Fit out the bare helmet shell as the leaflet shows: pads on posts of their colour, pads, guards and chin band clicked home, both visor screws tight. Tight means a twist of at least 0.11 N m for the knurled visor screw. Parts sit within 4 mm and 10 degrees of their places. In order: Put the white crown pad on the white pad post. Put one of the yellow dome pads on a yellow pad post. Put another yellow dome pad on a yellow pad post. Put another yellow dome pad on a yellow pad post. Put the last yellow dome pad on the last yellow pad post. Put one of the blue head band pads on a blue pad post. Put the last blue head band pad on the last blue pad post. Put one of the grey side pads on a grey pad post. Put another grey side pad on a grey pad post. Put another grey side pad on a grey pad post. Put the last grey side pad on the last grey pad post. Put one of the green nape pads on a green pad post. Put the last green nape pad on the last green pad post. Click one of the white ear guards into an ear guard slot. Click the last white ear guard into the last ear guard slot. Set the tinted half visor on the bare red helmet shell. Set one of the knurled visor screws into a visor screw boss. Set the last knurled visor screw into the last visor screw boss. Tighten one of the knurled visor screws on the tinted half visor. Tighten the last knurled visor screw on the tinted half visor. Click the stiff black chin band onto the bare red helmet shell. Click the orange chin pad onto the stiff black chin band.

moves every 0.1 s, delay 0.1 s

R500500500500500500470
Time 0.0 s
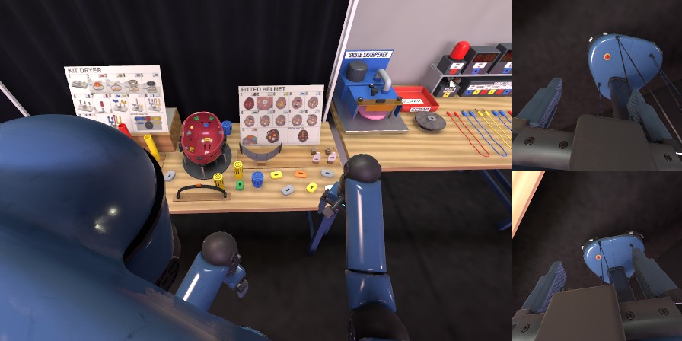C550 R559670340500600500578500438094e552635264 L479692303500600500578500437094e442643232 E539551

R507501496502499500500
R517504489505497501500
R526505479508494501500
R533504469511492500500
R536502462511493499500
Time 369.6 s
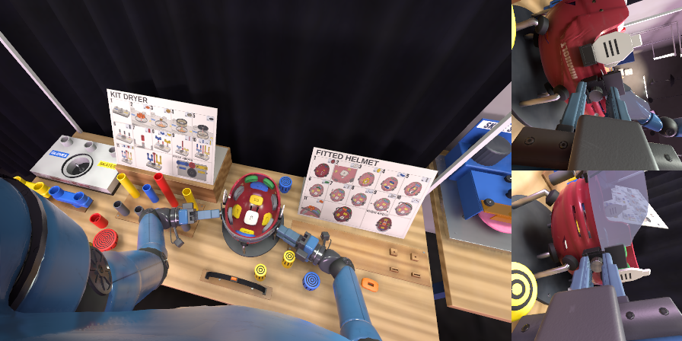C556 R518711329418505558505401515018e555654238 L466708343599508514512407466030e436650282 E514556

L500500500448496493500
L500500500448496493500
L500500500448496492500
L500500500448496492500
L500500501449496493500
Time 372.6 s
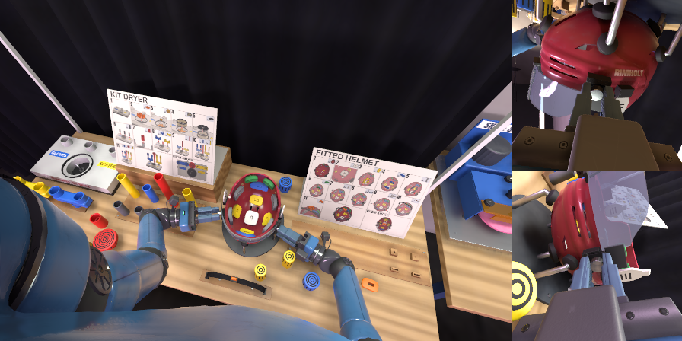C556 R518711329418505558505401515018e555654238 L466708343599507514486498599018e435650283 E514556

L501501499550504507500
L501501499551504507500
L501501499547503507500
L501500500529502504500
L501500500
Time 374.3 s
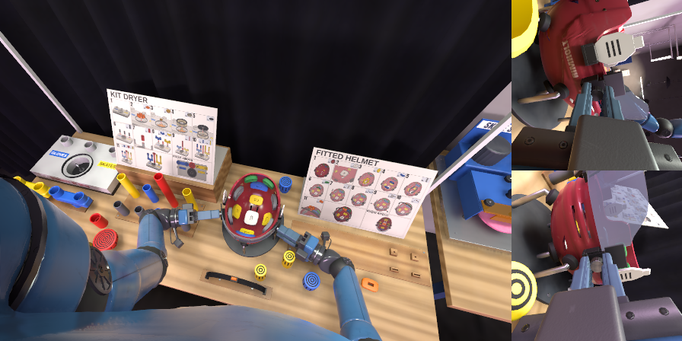C556 R518711329418505558504401515018e555654238 L466708343599507514513413453018e435649283 E514556

hold
hold
R499501500499500500512
hold
hold
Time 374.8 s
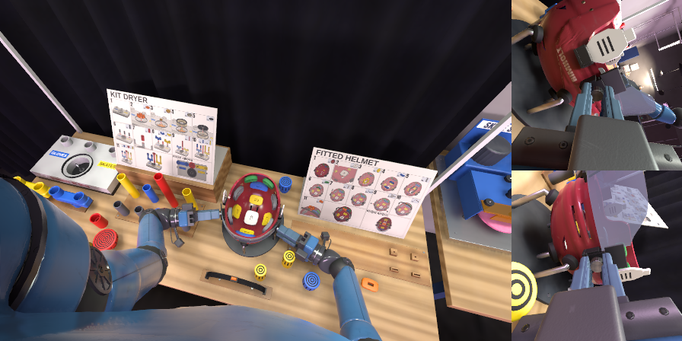C556 R518711329419505558505401515018e555654238 L466708343599507514514418444017e435649283 E514556

R500501500499500499500
hold
R500500501 L501500500
R500500500503500498500
R500499500518499487500
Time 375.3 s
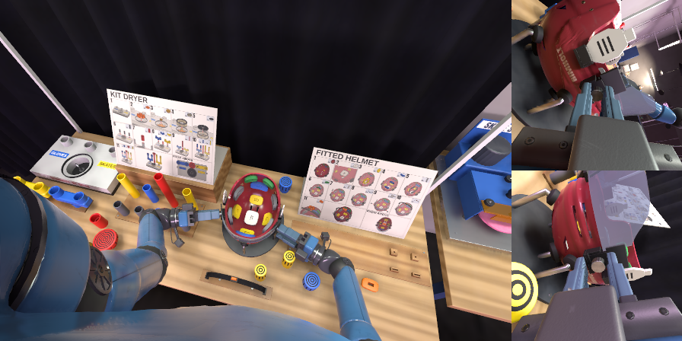C556 R518712329419506558504401515030e555654238 L466708343599507514513418444017e435649283 E514556

R501499500535497475500
R501501499542497470500
R500504498543497470500
R499503499544496471500
R499500500542496473500
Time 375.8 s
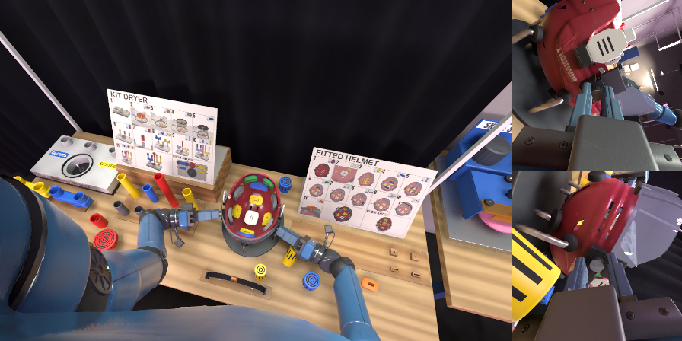C556 R518712329419508558458423452030e555654237 L466708343599507514514418444017e435649283 E514556

R500499500526498484500
R500499500509499495500
hold
hold
hold
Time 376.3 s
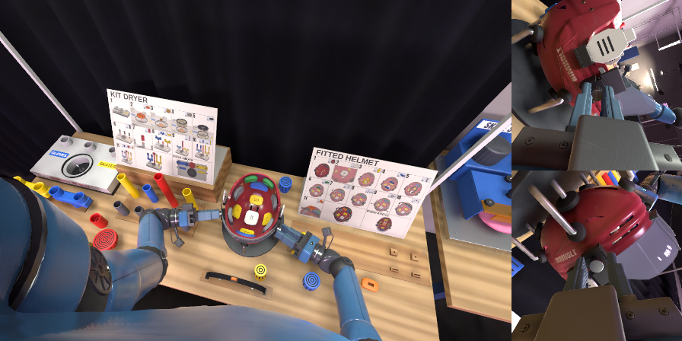C556 R518711329418506558447452430030e555654238 L466708343599507514514418444017e435649283 E514556

hold
hold
hold
R500500500500500500470
hold
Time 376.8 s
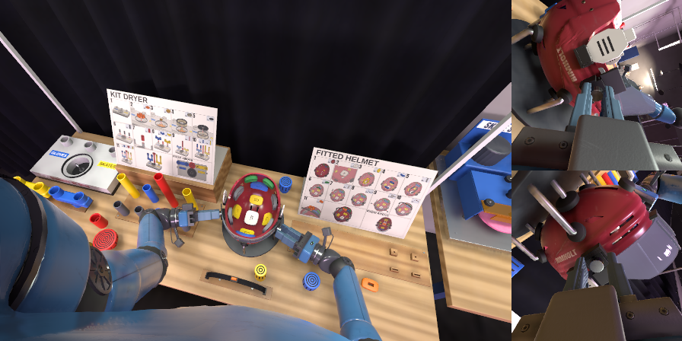C556 R518711329418506558447452430030e555654238 L466708343599507514513418444017e435649283 E514556

hold
hold
hold
hold
R500500499498501501500
R500500499483502511500
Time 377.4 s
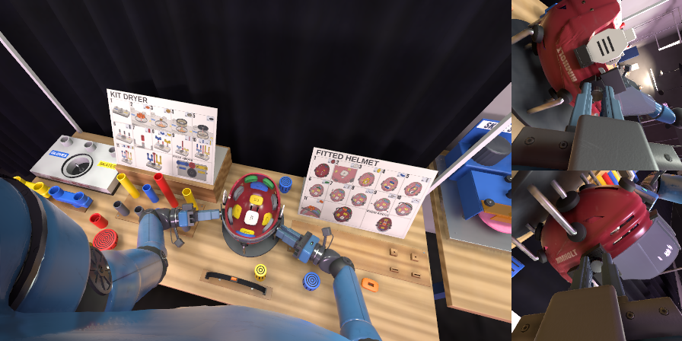C556 R518712329419506558447452430018e555654238 L466708343599507514513418444017e435649283 E514556

R500500499466502524500
R500500499458503530500
R500499499456504531500
R500499500456504530500
R500500500458503529500
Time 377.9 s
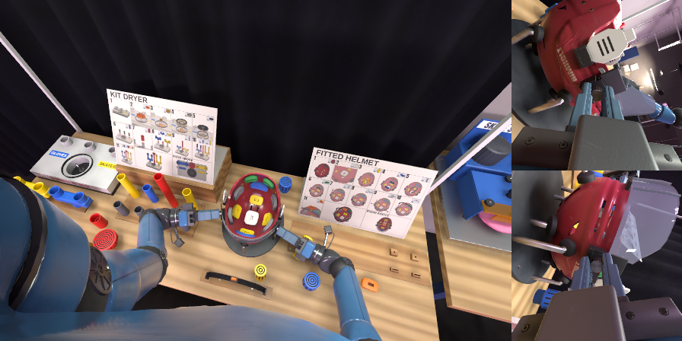C556 R518711329418505558476406475018e555654237 L466708343599507514513418444017e435649283 E514556

R500500500472502519500
R500501500489501506500
R500501500
hold
R500501500498500499512 L500500500501500500513
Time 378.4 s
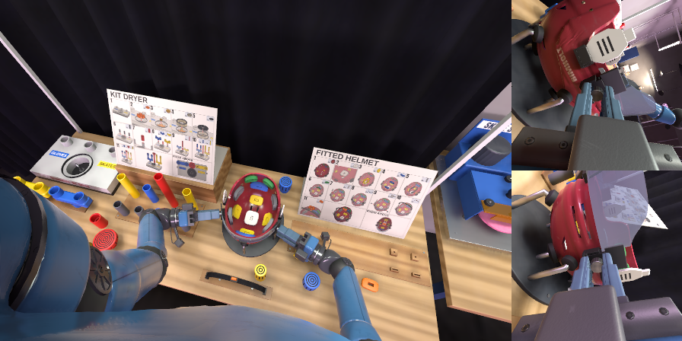C556 R518711329418505558505401514018e555654238 L466708343599507514514418444017e435649283 E514556

hold
L501500500500500501500
hold
R500500500500500500500
L500500500
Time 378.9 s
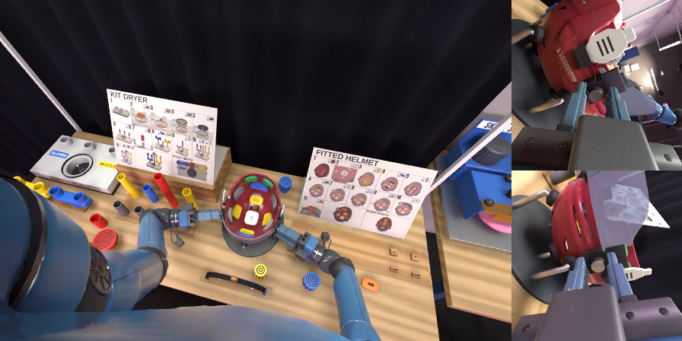C556 R518711329419506558504401516030e555654237 L466708343599507514514418444030e435650283 E514556

R501500499 L499500500
R507499495 L491499499
R515497489501500499500 L483496498
R515494489506495493500 L484483501
R510492491511490487500 L492468504499501502500
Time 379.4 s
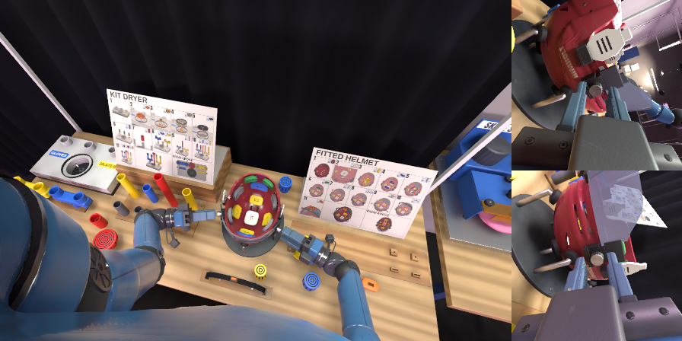C556 R522711326418507557502401514030e555654235 L461707343599508514514418444030e434649283 E514556

R506493494515486482500 L509460504496505504500
R504496494517483480500 L525458504492508506500
R503499495517482480500 L537462502489509509500
R503501496517482480500 L544468500487510510500
R502502495518481481500 L549475498485510511500
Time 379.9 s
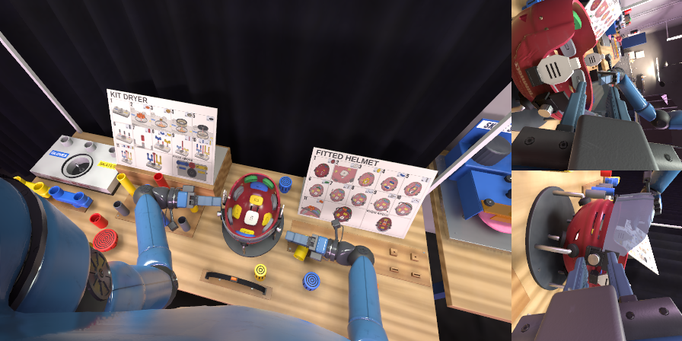C556 R525708323410524536468407480030e555654236 L472686345598521500519413454030e442653273 E514556

R502502494517480481500 L551481498484509512500
R503503495517480481500 L552486500483508513500
R504504495517480482500 L553491502483507515500
R505504496516479483500 L554496503484507516500
R505503497516478483500 L555499505484506516500
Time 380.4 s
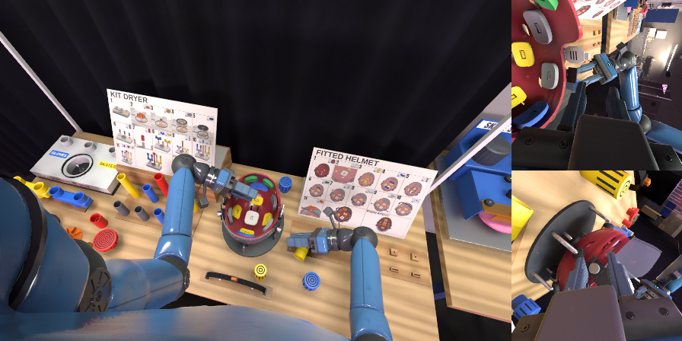C556 R527710320413548513455436437030e556654240 L500678345588542475537410477030e448652278 E514556

R505503497516478483500 L554501507484504516500
R506504496516478484500 L553501507485503517500
R506503497516477485500 L548499506487502516500
R505503498516476485500 L543496504489502514500
R506503498515476485500 L535493500492501511500
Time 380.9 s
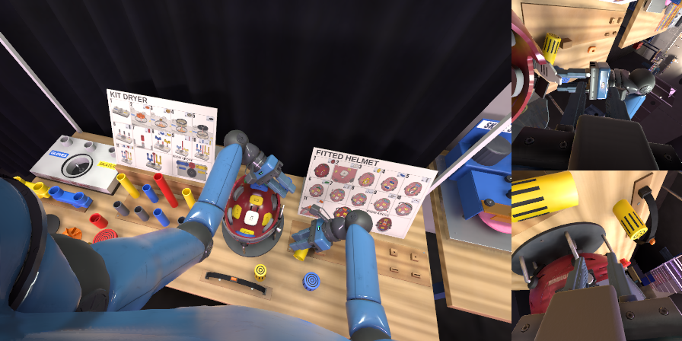C556 R530712318430572498476473407030e556653242 L528678348570556456562421498030e460645296 E514556

R506502499514476485500 L527491497495500508500
R506502500514475485500 L515494496
R506502500513474486500 L505497498499500501500
R506502499513474486500
R506503500512474486500
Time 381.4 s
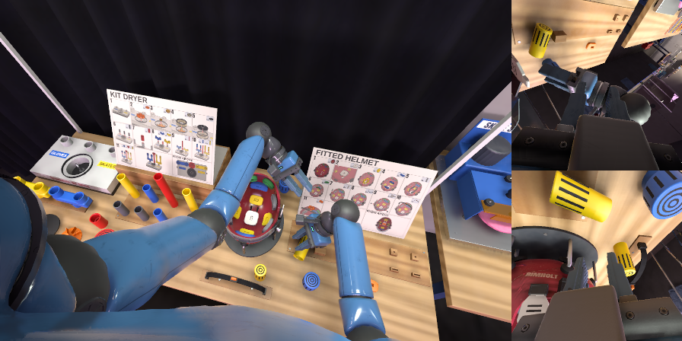C556 R533714318457590492520501402030e554653243 L538675347564560451569428503030e468640302 E514556

R507504500511474486500
R508504501510473486500
R508506500509474487500
R507506500507475488500
R507506499505478489500
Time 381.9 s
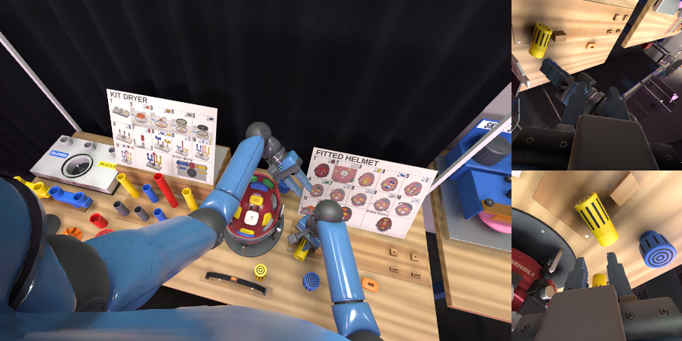C556 R537717318485599496566507426030e552654241 L538675347564559451569428503030e468640302 E514556

R506507499504482491500
R505509499503486493500
R504509499502490495500
R502506499501495498500
R501502499
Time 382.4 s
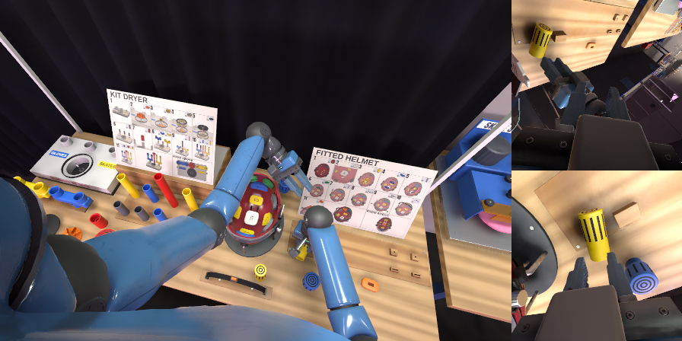C556 R540721318500600500585500448030e552654239 L538675347564559451569428503030e469640302 E514556

hold
R500500500
R500500500500500500528 L500500500500500500529
hold
hold
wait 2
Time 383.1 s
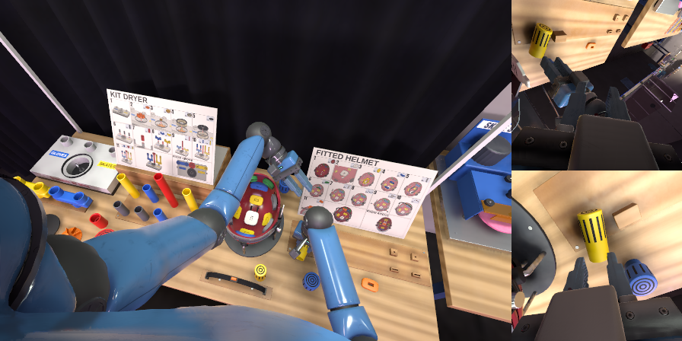C556 R541721317499600500585500448035e552654239 L538675347564559451569428503030e469640302 E514556

hold
hold
hold
R500501500
R500508500
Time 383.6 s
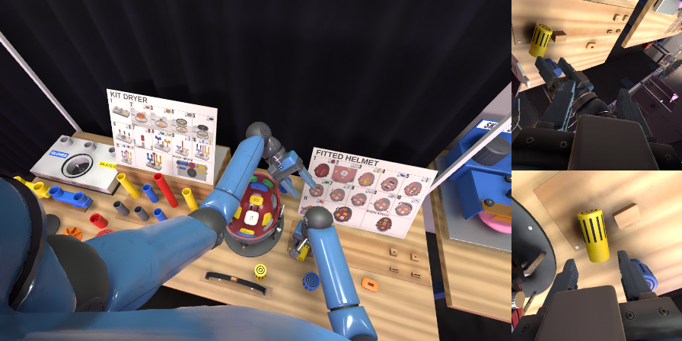C556 R541721317499600500585500448058e552654239 L538675347564559451569428503059e469640302 E514556

R501517501500499499500
R502523502
R501525502
R500525501
R500524500
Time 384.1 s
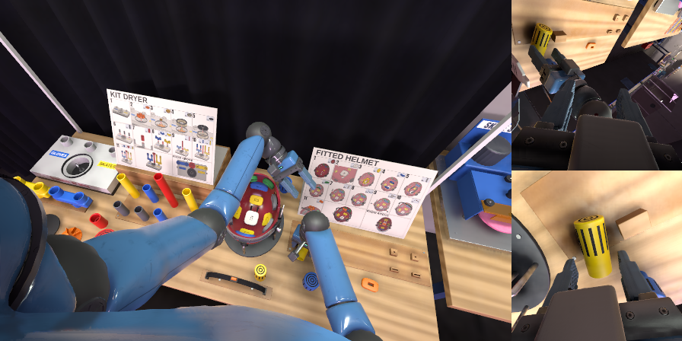C556 R541732318500600499586499449058e552654241 L538675347564559451569428503059e469640302 E514556

R500519499
R500513500
R500506500
hold
hold
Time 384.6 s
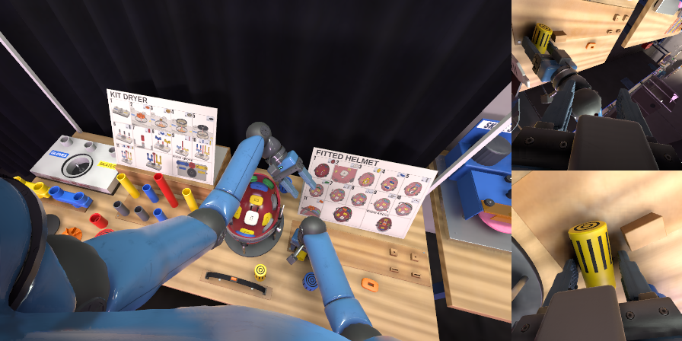C556 R541740318500600500586500449058e551653244 L538675347564559451569428503059e469640302 E514556

R500500500500499500497
hold
hold
hold
R500500499500500500497
hold
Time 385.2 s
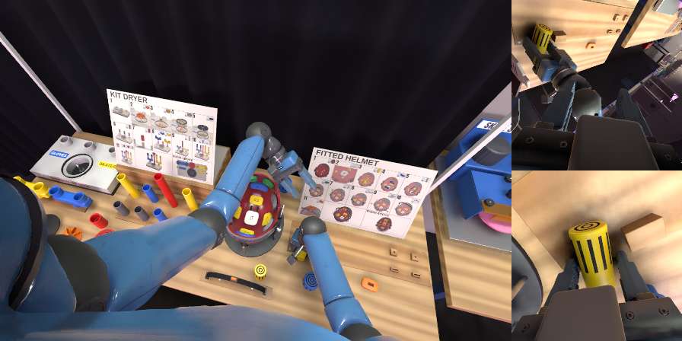C556 R541740318500600500586500449055e551653244 L538675347564559451569428503059e469640302 E514556

R500500500500500500497
hold
R500499500501500500497
hold
R500500500500500500497
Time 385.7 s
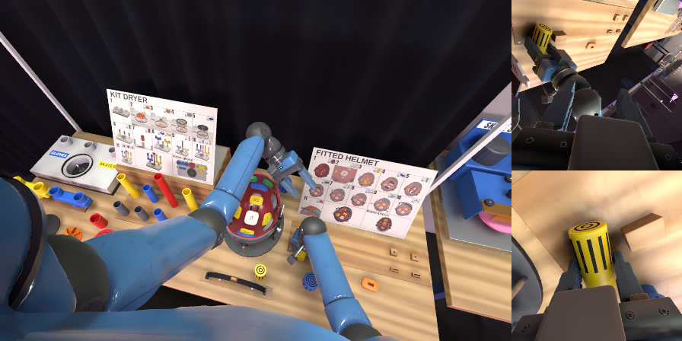C556 R541740318500600500586500449046e551653244 L538675347564559451569428503059e469640302 E514556

R500500500
R500500500500500500497
hold
R500500500500500500497
hold
R500496500
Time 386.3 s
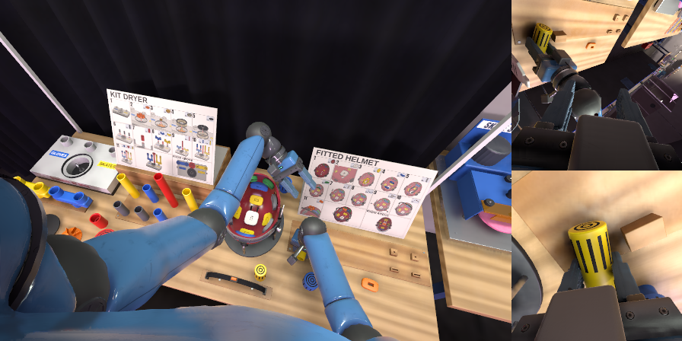C556 R541740318500600500586500449041e551653244 L538675347564559451569428503059e469640302 E514556

R500488500
R500478500
R501469502502498498500
R503465503505495494500
R505468503507492491500
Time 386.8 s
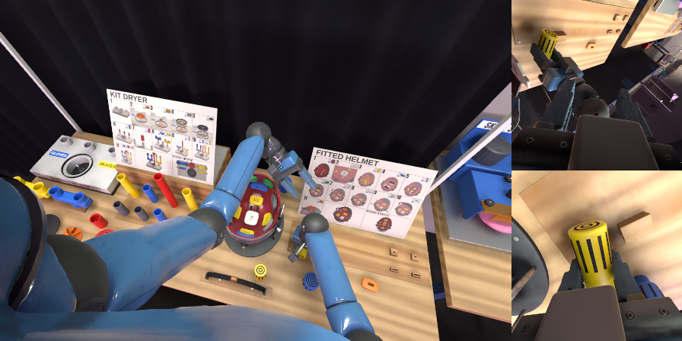C556 R541731319501600502587500450041e552654241 L538675347564559451569428503059e469640302 E514556

R505472503509490488500
R506476504511488486500
R507479504512487485500
R507480505512486484500
R506479506512486484500
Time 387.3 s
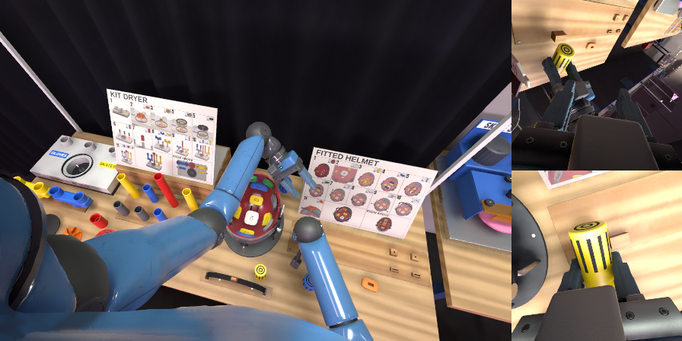C556 R544716321522595522594486467041e553654231 L538675347564559451569428503059e469640302 E514556

R506479507512487484500
R507481508513487484500
R507482512513486484500
R507482515512486485500
R507483516512487485500
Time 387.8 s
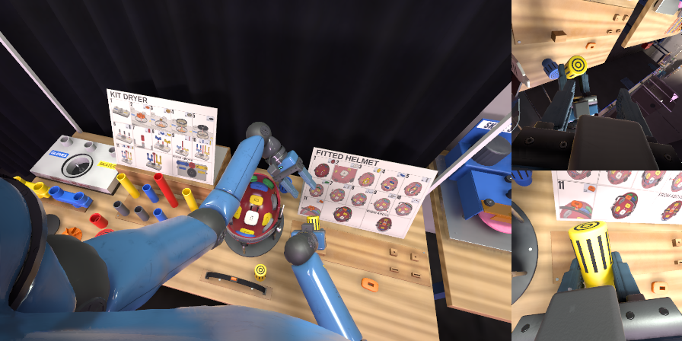C556 R548705326539576551592462486041e557654222 L538675347564559451569428503059e469640302 E514556

R507483516513487484500
R507483515513486484500
R506482514512487485500
R505483513511488486500
R504486511510489487500
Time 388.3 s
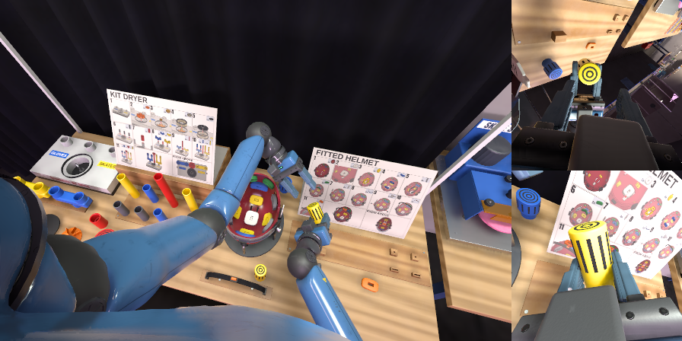C556 R552695334541549577579439497041e559653217 L538675347564559451569428503059e469640302 E514556

R503489508508491490500
R501492505506494494500
hold
hold
L506505494501499500500
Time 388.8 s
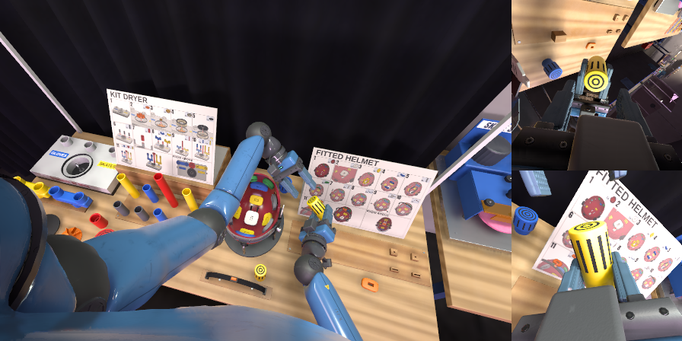C556 R553690338536532588569427499041e559653214 L538675347564559451569428503059e469640302 E514556

R500500500500500499500 L512512488
L516515485500499500500
L517515486
L514513489
L509509492
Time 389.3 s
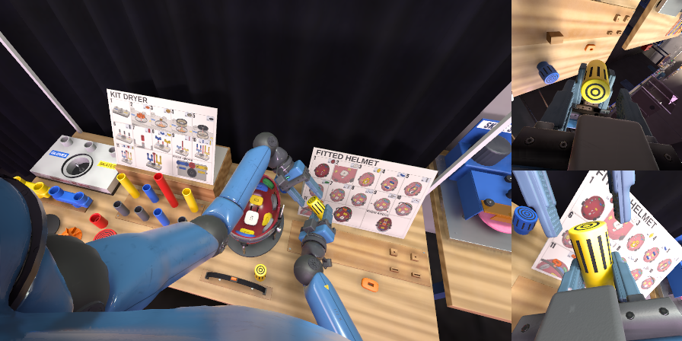C556 R553690338536532588568427499041e559653214 L544681341564560452569428503059e470642298 E514556

L504505496
hold
R500499500
hold
L500499500500500500497
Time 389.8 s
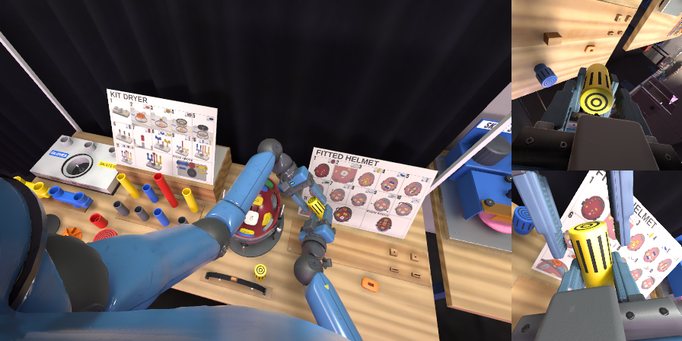C556 R553690338536532588568427499041e559653214 L547684339564560452569428503059e471642297 E514556

hold
hold
L500500500500500500497
hold
L500500500500500500497
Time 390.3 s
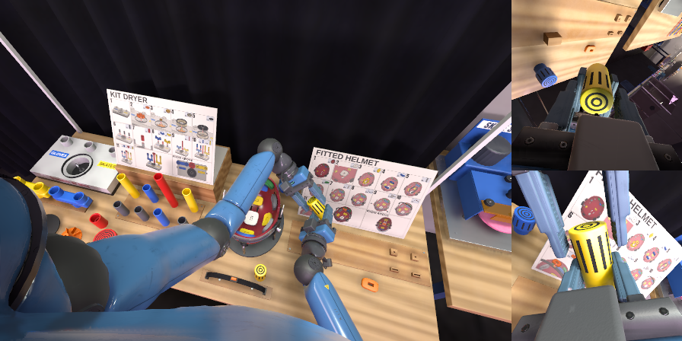C556 R553690338536532588568427499041e559653214 L547684339564560452569428503053e471642297 E514556

hold
L500499500500500500497
hold
L500500500500500500497
hold
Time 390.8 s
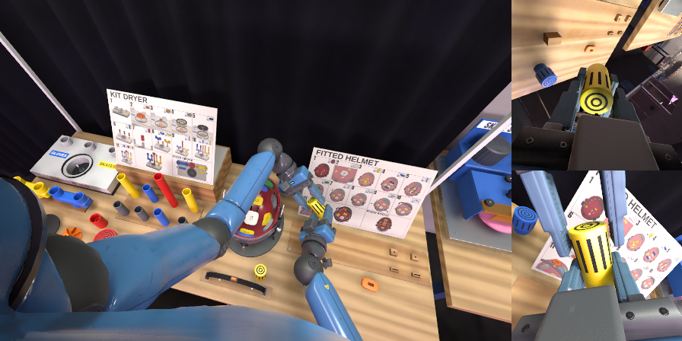C556 R553690338536532588568427499041e559653214 L547684339564560452569428503047e471642297 E514556

L500500500500500500497
hold
L500499499500500500497
hold
L500500499
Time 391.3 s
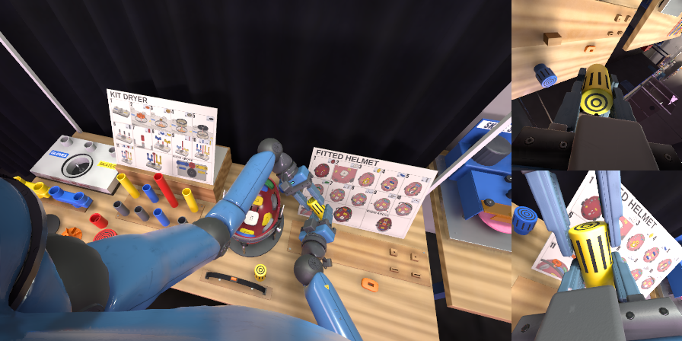C556 R553690338536532588568427499041e559653214 L547684339564560452569428503040e471642297 E514556

hold
hold
R500500501500500500516
hold
hold
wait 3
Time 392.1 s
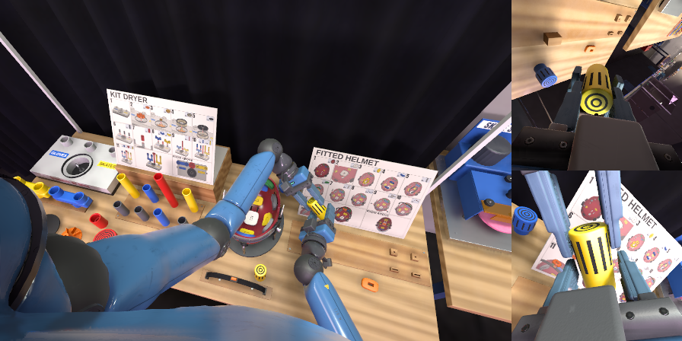C556 R553690338536532588568427499057e559653214 L547684339564560452569428503040e471642297 E514556

R499499498
R497496491
R494493482500500501500
R492491472499502502500
R495492466498504505500
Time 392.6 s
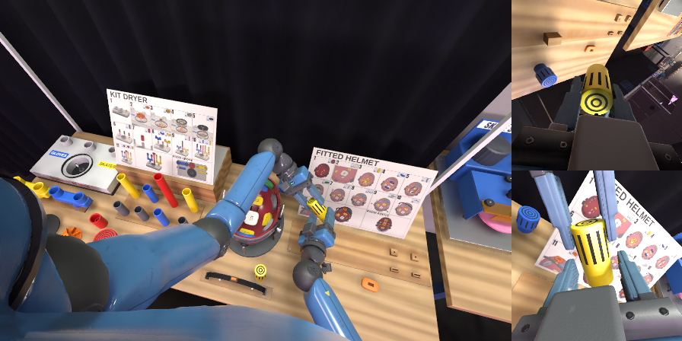C556 R551688333536533587569427499057e561652211 L547684339564560452569428504040e471642297 E514556

R509500468494509512500
R523508473490515518500 L499499501
R528511478487517521500 L492495504
R528512482486517522500 L485493504502503501500
R530513485486517521500 L479503491506510503500
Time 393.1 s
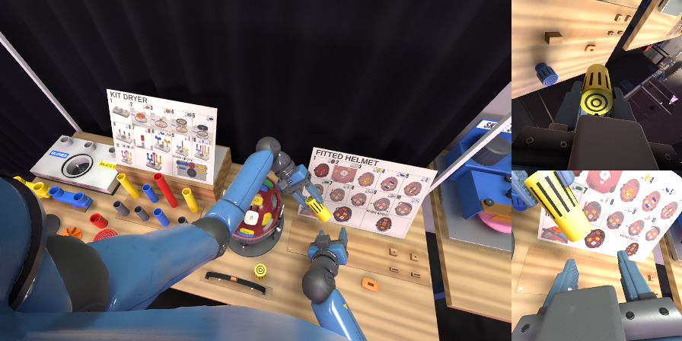C556 R560691318541558570586450491057e565649202 L544683340564560452569428503040e470642298 E514556

R533513486487517521500 L477516477511518504500
R537513487487518521500 L479524469515523504500
R541514487487518520500 L483527469517525505500
R539513487489516519500 L488528471519525506500
R533511487492514517500 L491528475519524505500
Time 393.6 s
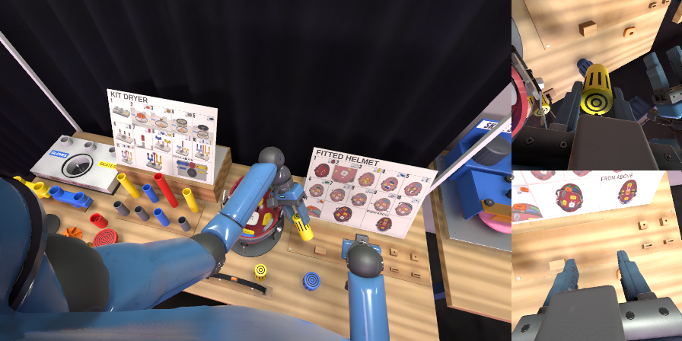C556 R580698310530587540594482470057e551651207 L534694327539577450568439458040e469646290 E514556

R524506489495511515500 L492528478519524505500
R516501491498508513500 L494526481520524505500
R508499495499504507500 L494525483520525504500
R502500498500501502500 L494525484520525504500
L495524486519523504500
